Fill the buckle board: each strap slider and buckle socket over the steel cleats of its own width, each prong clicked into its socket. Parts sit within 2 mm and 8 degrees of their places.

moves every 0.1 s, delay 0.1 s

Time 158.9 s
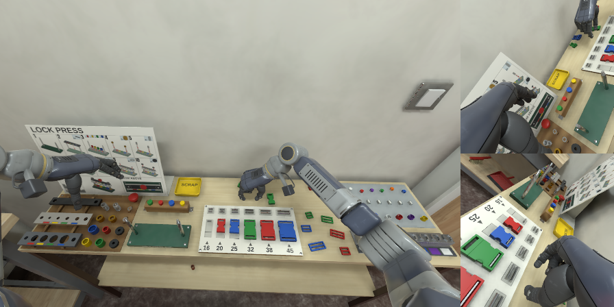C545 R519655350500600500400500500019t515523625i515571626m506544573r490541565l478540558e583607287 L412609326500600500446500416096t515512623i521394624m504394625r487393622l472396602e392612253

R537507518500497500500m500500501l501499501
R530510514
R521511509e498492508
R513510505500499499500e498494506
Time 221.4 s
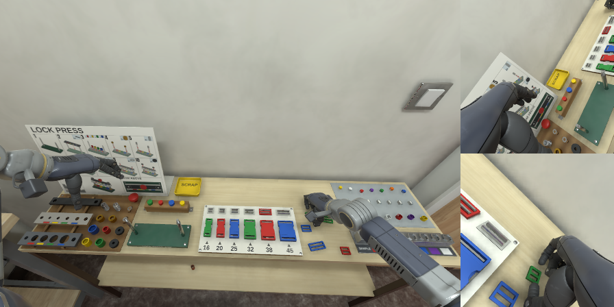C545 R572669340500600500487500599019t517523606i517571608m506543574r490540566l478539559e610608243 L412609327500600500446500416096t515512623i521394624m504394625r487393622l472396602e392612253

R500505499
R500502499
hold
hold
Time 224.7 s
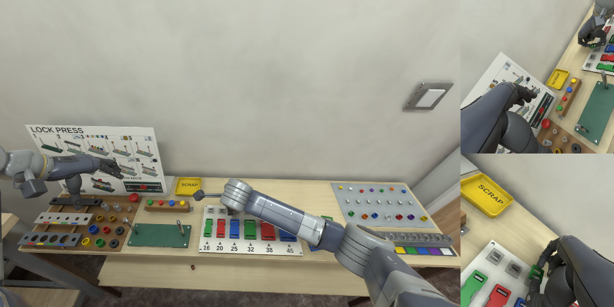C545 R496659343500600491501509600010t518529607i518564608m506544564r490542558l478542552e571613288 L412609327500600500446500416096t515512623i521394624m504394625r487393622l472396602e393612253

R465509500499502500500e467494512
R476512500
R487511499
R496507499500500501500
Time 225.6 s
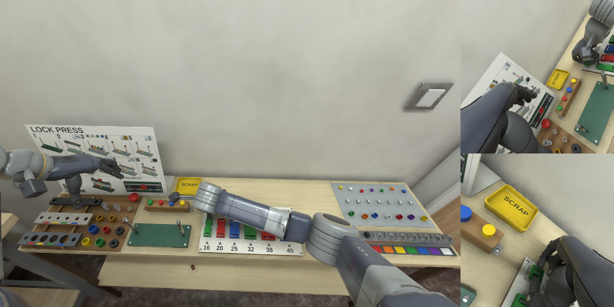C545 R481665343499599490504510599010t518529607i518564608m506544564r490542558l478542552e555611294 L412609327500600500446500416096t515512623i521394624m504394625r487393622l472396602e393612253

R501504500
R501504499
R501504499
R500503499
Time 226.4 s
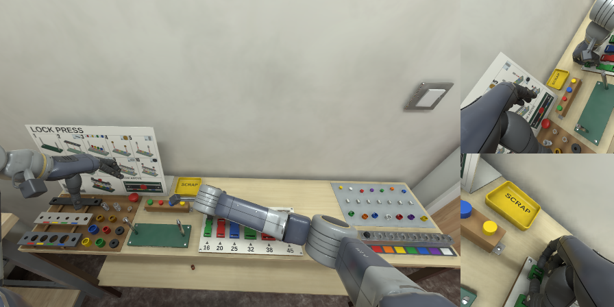C545 R481667344499599490504510599010t518529607i518564608m506544564r490542558l478542552e555611293 L412609327500600500446500416096t515512623i521394624m504394625r487393622l472396602e393612253

R501500499i500496499
Rt500501500i500499500
Rt500499500i500501500
Rt499498500i500502500
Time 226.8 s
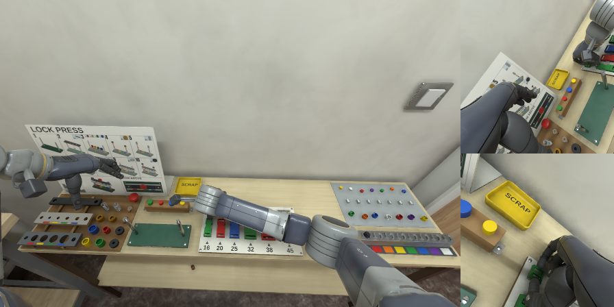C545 R481668344499599490504510599010t519529607i518564608m506544564r490542558l478542552e555612293 L412609327500600500446500416096t515512623i521394624m504394625r487393622l472396602e393612253

R500499499t499496501i500504500
R500497499t499494500i499506500m500500501r500500501l500500501
R501492499t499496500m500499505r500500502l500500503
R503486498t499498499m500500506r501497504l501498505
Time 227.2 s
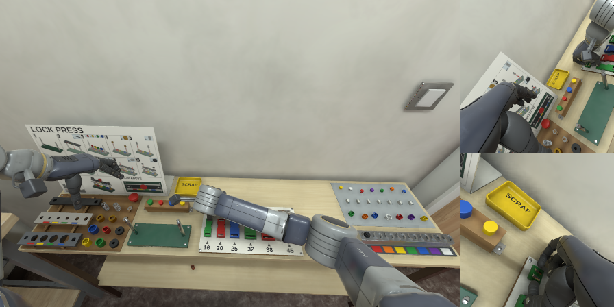C545 R481667344499599490504510599016t518525608i518568608m506544564r490542558l478542552e554611293 L412609327500600500446500416096t515512623i521394624m504394625r487393622l472396602e393612253

R511482495m500500506r501497504l500499503
R523481492501499500500m500500505r500498503e523500497
R536486487502498500500t500501500r500500502l500500502e535505489
R545491483501497500500m500500502r500500502
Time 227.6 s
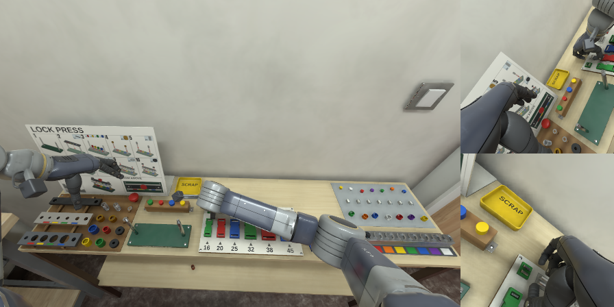C545 R486660342499600490503510599019t517523607i517570608m506544572r490539562l478540556e560611292 L412609326500600500446500416096t515512623i521394624m504394625r487393622l472396602e393612253

R549496481501496500500m500500501
R550499481501496500500r500500502l500500501e543511466
R550500482501497500500r500501502l501499502e542506464
R550500482502497499500e540503461
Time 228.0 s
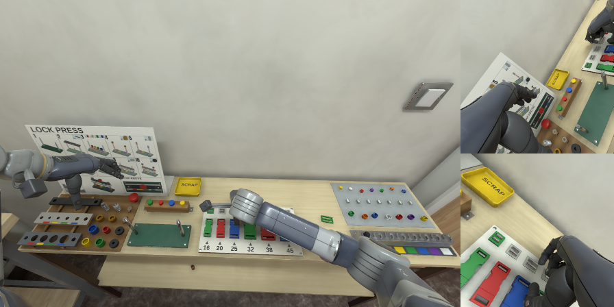C545 R506658334499600493498507600018t517523607i517570608m506544574r490539564l478540558e579617280 L412609327500600500446500416096t515512623i521394624m504394625r487393622l472396602e392612253

R550500482502497499500e539499458
R550500482501497500500e538493457
R551499482501497500500e538486457
R551499482501497500500e537480457
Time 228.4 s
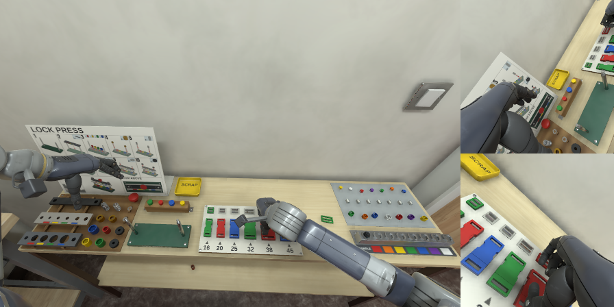C545 R528658327500600496493504600018t517524607i517570608m506544574r490540566l479539560e597616261 L412609327500600500446500416096t515512623i521394624m504394625r487393622l472396602e392612253

R551500482501497500500e535474457
R550501482501497500500
R549504481501497500500
R547507482501497500500
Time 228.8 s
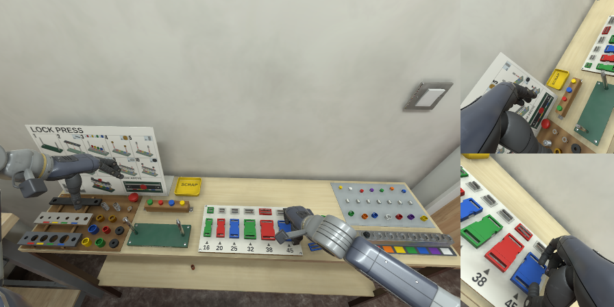C545 R550658319500600498488502599018t517524607i517570608m506544574r490540566l479539560e612605241 L412609327500600500446500416096t515512623i521394624m504394625r487393622l472396602e392612253

R540511485501497500500
R531514489
R520513493500499500500
R511510496
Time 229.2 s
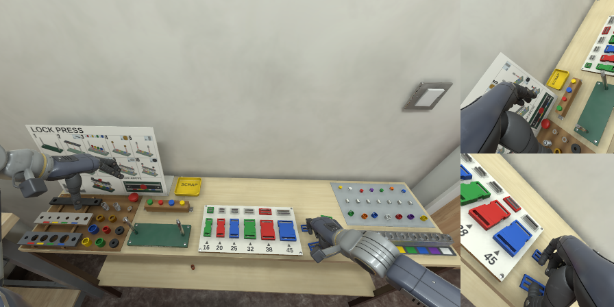C545 R567663313500600500484500599018t517524607i517570608m506544574r490540566l479539560e618593226 L412609327500600500446500416096t515512623i521394624m504394625r487393622l472396602e392612253

R504506498
hold
R500499499
hold
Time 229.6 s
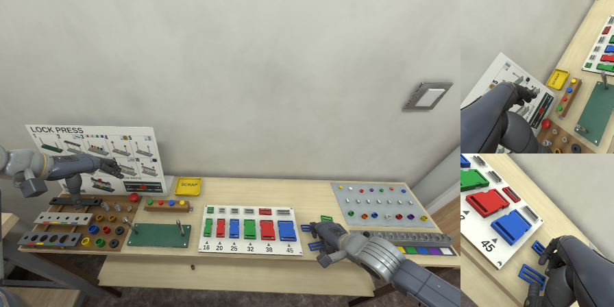C545 R570666312500600500483500599018t517524607i517570608m506544574r490540566l479539560e618592224 L412609327500600500446500416096t515512623i521394624m504394625r487393622l472396602e392612253

R500500499
R500504500
R500508500
R500510500
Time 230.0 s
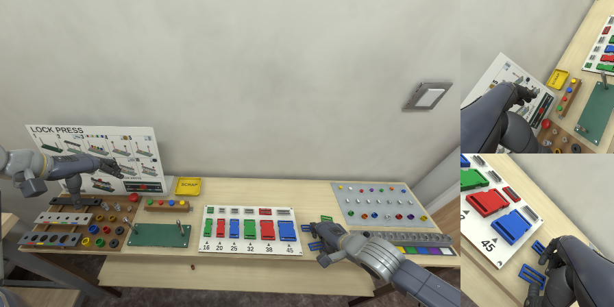C545 R570667312500600500483500599018t517524607i517570608m506544574r490540566l479539560e618593224 L412609327500600500446500416096t515512623i521394624m504394625r487393622l472396602e392612253

R501509499
R500507499
R500505499
hold
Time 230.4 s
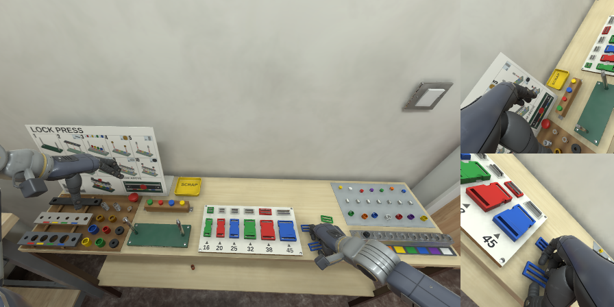C545 R570671312500600500483500599018t517524607i517570608m506544574r490540566l479539560e617595224 L412609327500600500446500416096t515512623i521394624m504394625r487393622l472396602e392612253

hold
Rt500504500i500496500
Rt501505500i501495500
hold
Ri500495501
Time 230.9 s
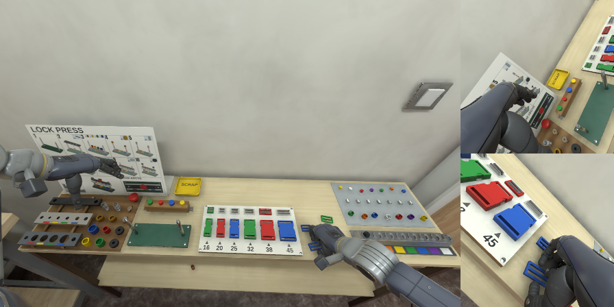C545 R570671312500600500483500599014t517527607i517567607m506544574r490540566l479539560e617595224 L412609327500600500446500416096t515512623i521394624m504394625r487393622l472396602e392612253

hold
Rt500497500i499500500
Rt499500499i500499499m500500499r500501499l500500499
Rt500502498i501498498m500500497r500500497l500500497
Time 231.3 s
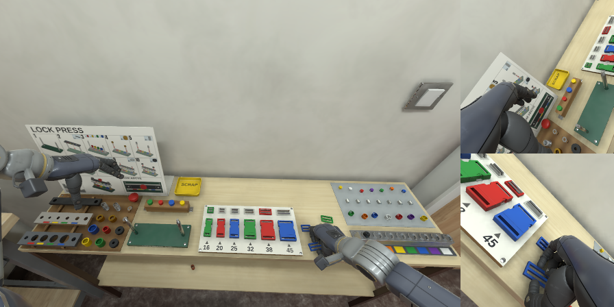C545 R570671312500600500483500599012t518527607i518564608m506544574r490540566l479539560e617595224 L412609327500600500446500416096t515512623i521394624m504394625r487393622l472396602e392612253

Rt500504499i501496499
R500497499m500500497r500500497l501500497
R500493499i500496499m500500497r500500497l501500498
R500491499t500504499i500496499m500500497l500500498
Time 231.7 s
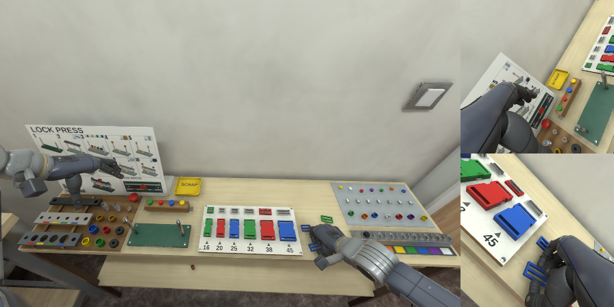C545 R570671312500600500483500599010t517528606i518563607m507544571r491540563l479539557e617595224 L412609327500600500446500416096t515512623i521394624m504394625r487393622l472396602e392612253

R499490500m500500497r499500497l500500498
R495488505500501500500i501495498m500500497l500500498
R491485512499502500500
R484484520498504500500m500501498r500501499l500501499
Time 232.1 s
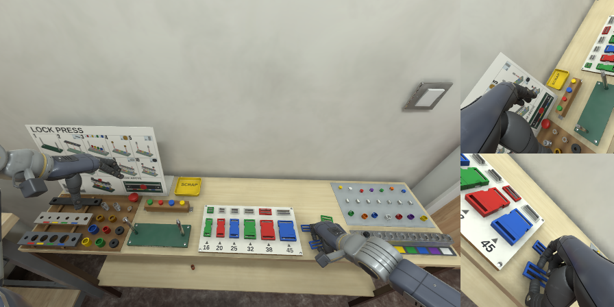C545 R569666313500600500484500599010t517529607i518564608m507544567r490540560l479539554e618594225 L412609327500600500446500416096t515512623i521394624m504394625r487393622l472396602e392612253

R479485527497506499500e494516540
R476490530497506499500e490518546
R474494532497507500500r500501499l500501499e485518548
R474498533497507500500e481516548
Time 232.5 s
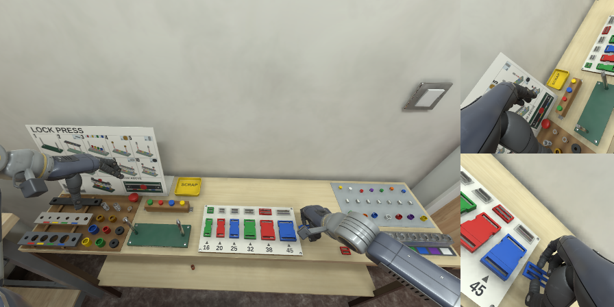C545 R561661324500600495491505600010t517529607i518563608m507545565r490540559l478540553e616600241 L412609327500600500446500416096t515512623i521394624m504394625r487393622l472396602e392612253

R475501531497506500500e479512546
R479505525498505500500r500501499e481509537
R484508519499504500500
R491508511500503500500
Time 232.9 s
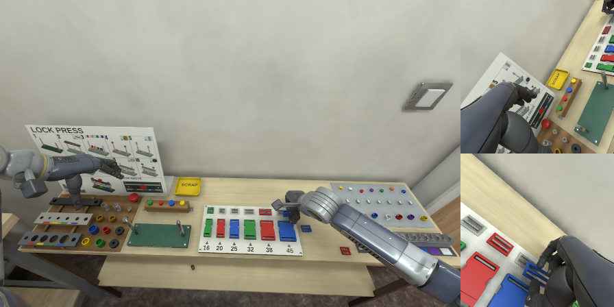C545 R550661337499599490501510599010t517529607i518563608m507545565r490541558l478541552e607605261 L412609327500600500446500416096t515512623i521394624m504394625r487393622l472396602e392612253

R496507505500502500500
R499504501
hold
R501500499
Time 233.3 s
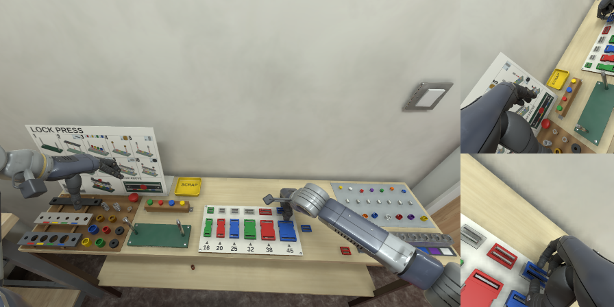C545 R547664341499599489504511599010t517529607i518563608m507545565r490542557l478541552e604607265 L412609327500600500446500416096t515512623i521394624m504394625r487393622l472396602e392612253

hold
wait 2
R501501499500499500500
R501503500
R501505500500499500500
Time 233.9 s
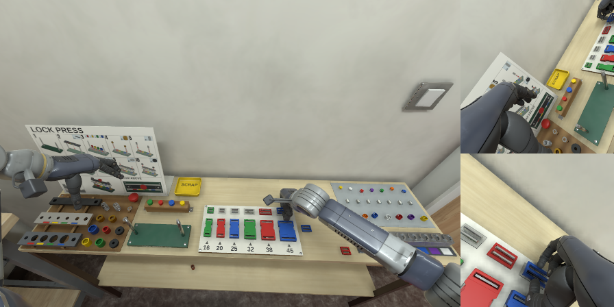C545 R548665341499599489504511599010t517529607i518563608m507545565r490542557l478541552e604607264 L412609327500600500446500416096t515512623i521394624m504394625r487393622l472396602e392612253

R500505499
R500504499
R500504499
hold
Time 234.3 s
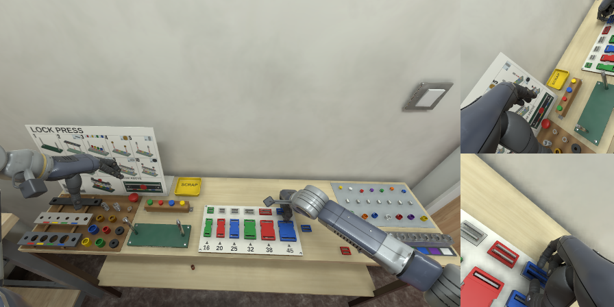C545 R548667341499599489503511599010t518529607i518563608m507545565r490542557l478541552e603608264 L412609327500600500446500416096t515512623i521394624m504394625r487393622l472396602e392612253

hold
hold
R501500499t500502499i500497499
Rt500499500i500499500
Rt500498500i500502500
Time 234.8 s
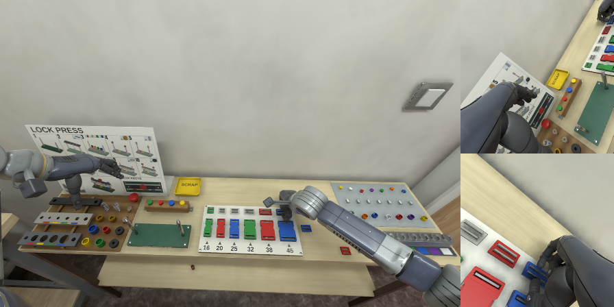C545 R548668341499599489503511599010t518529607i518563608m507545565r490542557l478541552e603608264 L412609327500600500446500416096t515512623i521394624m504394625r487393622l472396602e392612253

Rt500497500i500503500
R500499499t500496500i500505500
R500497499t499495500i499506500m500499502r500500502l500500502
R500493499m500499505l500500503
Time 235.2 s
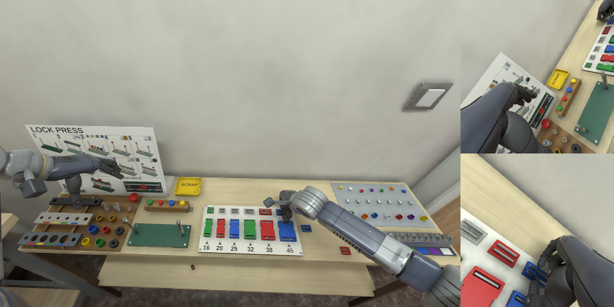C545 R548668341499599489503511599015t517526607i518567608m507545565r490542557l478541552e603608264 L412609327500600500446500416096t515512623i521394624m504394625r487393622l472396602e392612253

R502489499t499499500m500499507r500499506l501498505
R509485498501501500500m500500506r500500504
R518483496502502500500m500500504r500500503e511492491
R530487494502504500500r500500502l500500502e515491482
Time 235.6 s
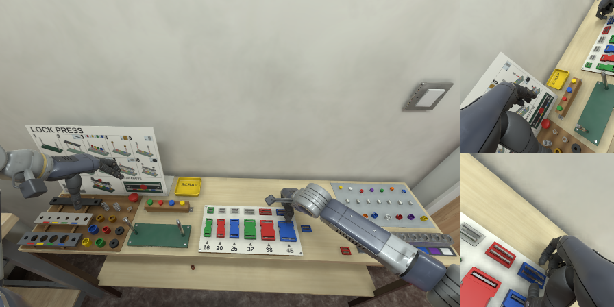C545 R549663341499599490503510599019t516523607i517571608m507543572r490541562l479539557e605607263 L412609327500600500446500416096t515512623i521394624m504394625r487393622l472396602e392612253

R539493493503506500500m500500501l500500502e514494474
R543497493503506500500r500500502e513495470
R543499492503505499500r500499502e511495470
R543502492503506499500m500500501e509496470
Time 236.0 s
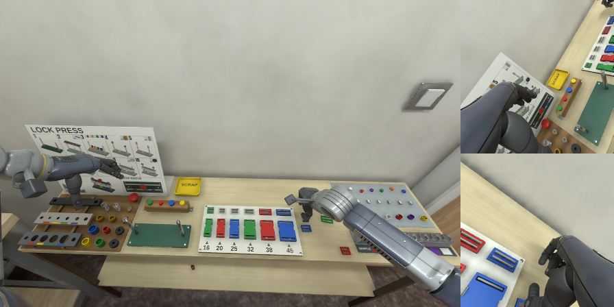C545 R567660338499600495512505599019t516523607i517571608m507543574r490541565l479539559e612603249 L412609327500600500446500416096t515512623i521394624m504394625r487393622l472396602e392612253

R542506493503506499500e506497473
R535509494503505500500e503499478
R526511495502503500500
R517511497501502499500
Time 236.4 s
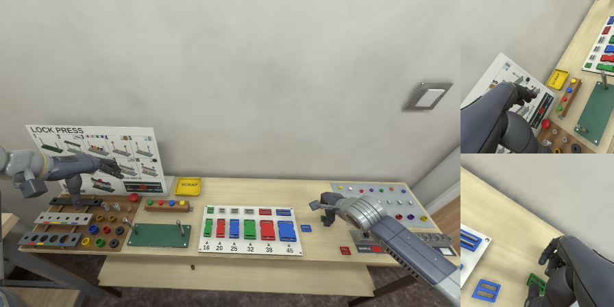C545 R582662336499600499519501598019t516523607i517571608m506543574r490540566l479539559e614603240 L412609327500600500446500416096t515512623i521394624m504394625r487393622l472396602e392612253

R509508498
R504504499501501500500
hold
hold
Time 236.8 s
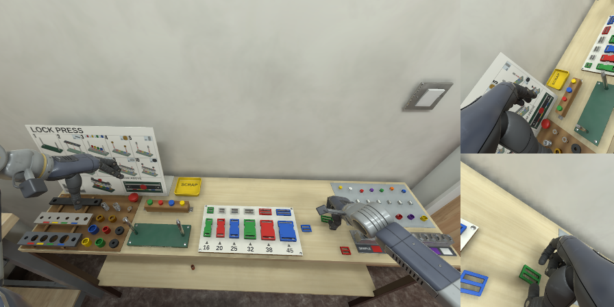C545 R588666335500600500521500598019t516523607i517571608m506543575r490540566l479539559e613603237 L412609327500600500446500416096t515512623i521394624m504394625r487393622l472396602e392612253

hold
R500504499
R500509499
R500510499
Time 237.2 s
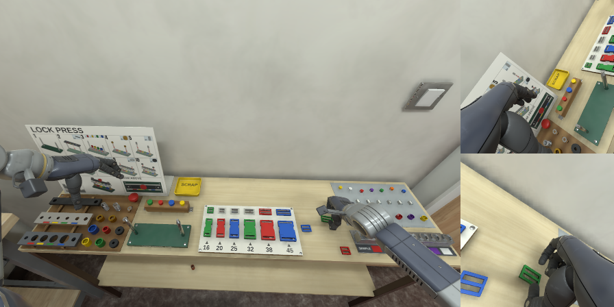C545 R588667335500600500521500598019t516523607i517571608m506543575r490540566l479539559e613604237 L412609327500600500446500416096t515512623i521394624m504394625r487393622l472396602e392612253

R500509499
R500507499
R500505499
hold
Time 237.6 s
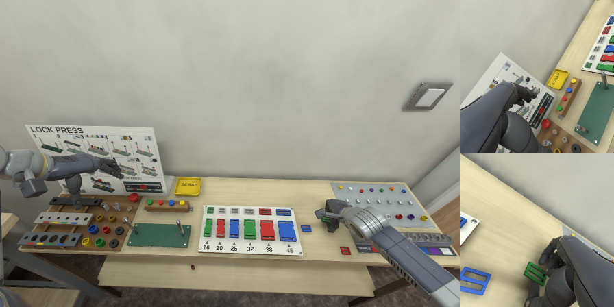C545 R588671335500600500522500598019t516523607i517571608m506543575r490540566l479539559e612606237 L412609327500600500446500416096t515512623i521394624m504394625r487393622l472396602e392612253

R500501499
Rt501500499
Ri500499500
Rt501504499i501496500
Rt500505500i500495500
Ri500495500
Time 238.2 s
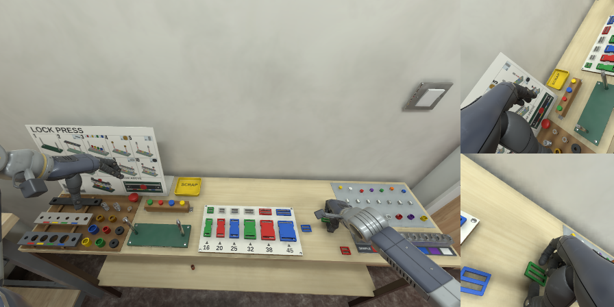C545 R588671335500600501522499598016t517525606i517569607m506543575r490540566l479539559e611606237 L412609327500600500446500416096t515512623i521394624m504394625r487393622l472396602e392612253

Ri500496501
Ri500496501
Rt500502500i500496500
Rt500499500i500499500m500500499
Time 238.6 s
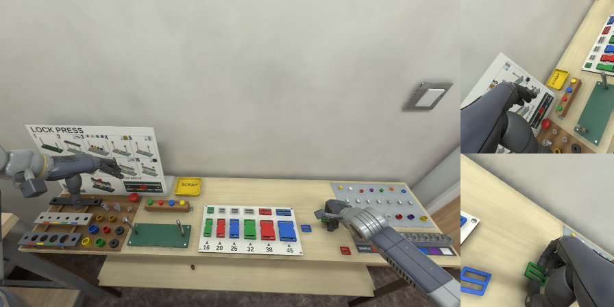C545 R588671335500600500522500598011t517528606i518564608m507543575r490540566l479539559e612606237 L412609327500600500446500416096t515512623i521394624m504394625r487393622l472396602e392612253

Rt500502499i500498499m500500497r500500497l500500498
R500500499l501500497
R500497499t501504499i501496499m500500497r500500497
R500493499m500500497r500500497l501501497
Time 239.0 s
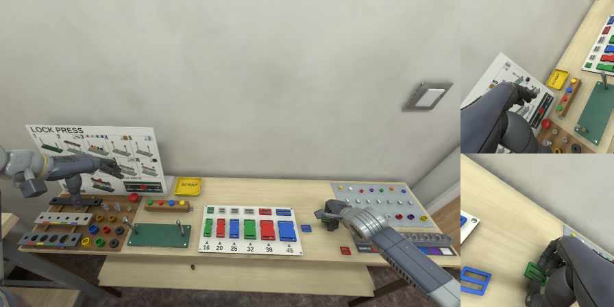C545 R588671335500600500522500598010t517529606i518564607m507543572r490540563l479539557e611606237 L412609327500600500446500416096t515512623i521394624m504394625r487393622l472396602e392612253

R500490499m500500497
R498488499500499500500i500495498m500500497r500500497l500500498
R490485500m500500497r500500497l500500498
R480482502499499500500e502496513
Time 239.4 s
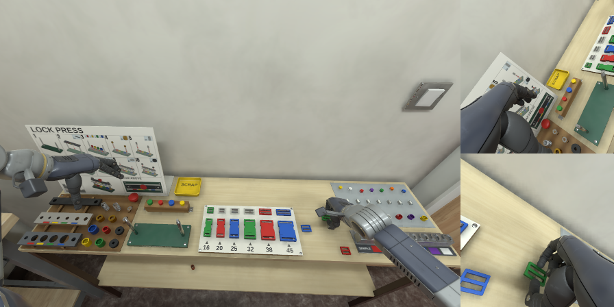C545 R586666335500600500521500598010t518529607i518564608m507544567r491540560l479540554e612605238 L412609327500600500446500416096t515512623i521394624m504394625r487393622l472396602e392612253

R467481503498498500500m500500497r499501498l500501498e500498520
R457482504498497500500e496503526
R450488504498496500500e491507530
R448494504498496500500t499503498m500501499r500502499e486509534
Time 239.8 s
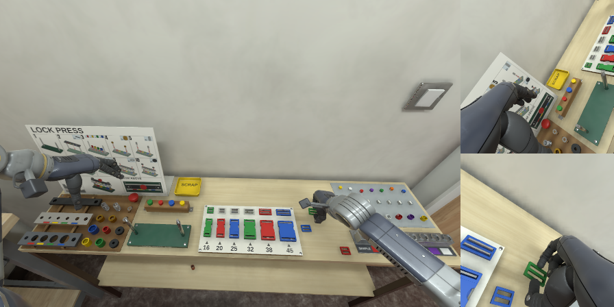C545 R571659337500600498517502598010t518529607i518564608m507544565r490541558l479541552e612605245 L412609327500600500446500416096t515512623i521394624m504394625r487393622l472396602e392612253

R447497504498496501500e483510535
R446499504498496501500e479509537
R447500505498496500500e476507538
R447500505498497500500e473506537
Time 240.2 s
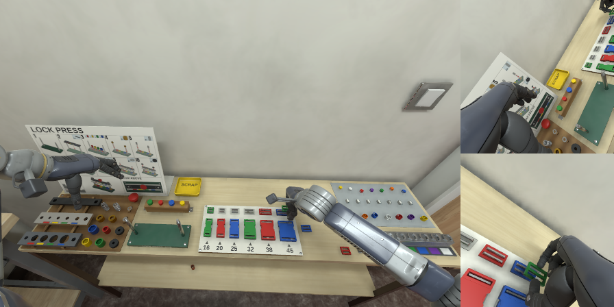C545 R547658339499600494511506599010t518529607i518564608m507544564r490542557l479541552e605609260 L412609327500600500446500416096t515512623i521394624m504394625r487393622l472396602e392612253

R447501504498497501500e471505536
R449503504499496501500e470503533
R458507503499497500500e473502526
R469511502499498500500e478502517
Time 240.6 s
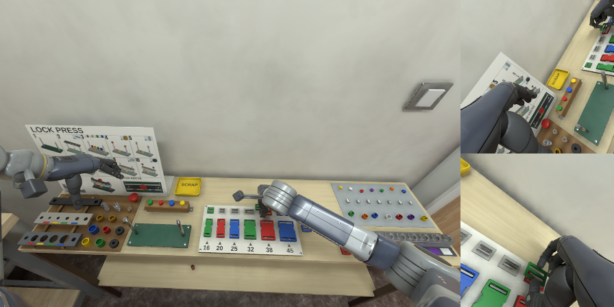C545 R525660341500600491506509599010t518529607i518564608m507545564r490542557l479541552e592611276 L412609327500600500446500416096t515512623i521394624m504394625r487393622l472396602e392612253

R482512501
R492510500500499501500
R497505499
hold
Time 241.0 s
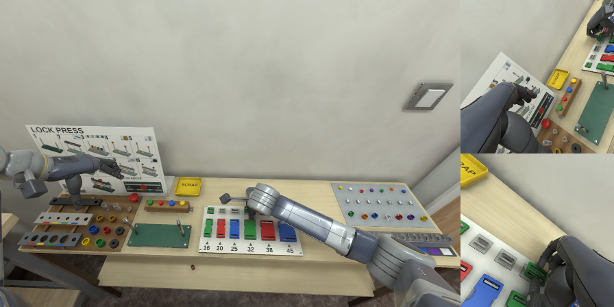C545 R517665342500599490504510599010t518529607i518564608m507545564r490542557l479541552e585612281 L412609327500600500446500416096t515512623i521394624m504394625r487393622l472396602e393612253

hold
hold
R501501499500499500500
R502503499
R502505499501499500500
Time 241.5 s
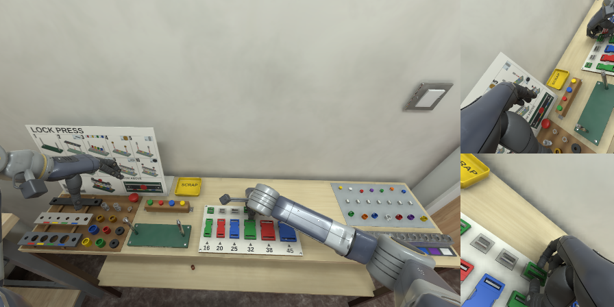C545 R517665342499599490503510599010t518529607i518564608m507545564r490542557l479541552e585612281 L412609327500600500446500416096t515512623i521394624m504394625r487393622l472396602e393612253

R501505499
R501504500
R501503499
R500502499
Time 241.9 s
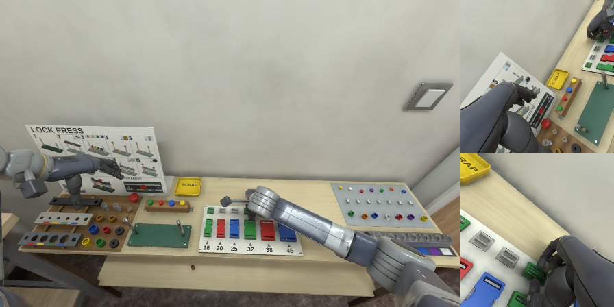C545 R517667342500600491503509600010t518529607i518564608m507545564r490542557l479541552e585613280 L412609327500600500446500416096t515512623i521394624m504394625r487393622l472396602e393612253

hold
hold
hold
R501500499t500501499i501497499
Rt500499500i500499500
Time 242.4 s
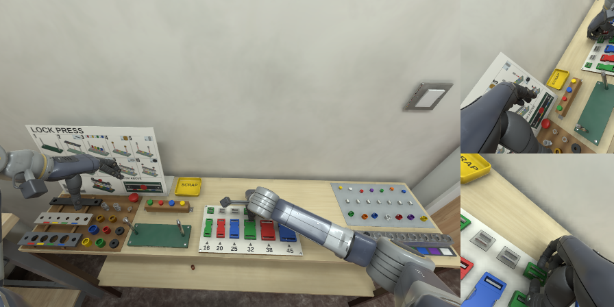C545 R517668342500600491503509600010t518529607i518564608m507545564r490542557l479541552e585613280 L412609327500600500446500416096t515512623i521394624m504394625r487393622l472396602e393612253

Rt500498500i500502500
Rt499497500i499503500
Rt499496500i499505500
R501497499t499495501i499505500m500499503r500500502l500500502
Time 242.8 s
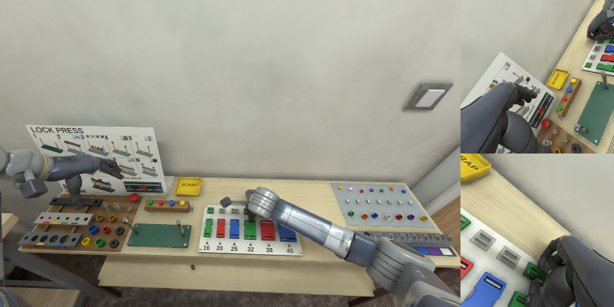C545 R517668342500600491503509600015t517526606i517567608m507545564r490542557l479541552e585613280 L412609327500600500446500416096t515512623i521394624m504394625r487393622l472396602e393612253

R501493499t500495500m500499506r500498503l500499502
R502488498t500498500m500499507r500497504l500498505
R509484496t500500499m500500506r500498504l500499504
R518482494501500500500t500501500m500500504r500499503l501500504e516494494
